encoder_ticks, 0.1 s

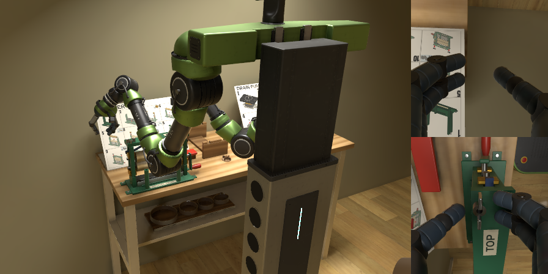R joints -39 30 109 -21 -105 -158, 512 84 234, -4 0 -100, -100 -9 4, 30, tips 0 -24 146, 12 22 146, -12 23 147. L joints 10 26 110 -43 -102 -117, 609 401 231, 32 11 -94, 0 99 12, 30, tips 0 24 146, 12 -23 147, -12 -23 147. Torso joints 611. Base. Camera -869 689 840, 81 -43 -40, -46 -89 1
1604,2388,3291,1814,850,256,30,0,-24,146,12,22,146,-12,23,147,2166,2344,3304,1556,886,713,30,0,24,146,12,-23,147,-12,-23,147,611,0,0,2048

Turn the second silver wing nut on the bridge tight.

1608,2371,3330,1814,830,245,30,0,-24,146,12,22,146,-12,23,146,2166,2344,3304,1556,885,713,29,0,24,146,12,-23,147,-12,-22,147,611,0,0,2048
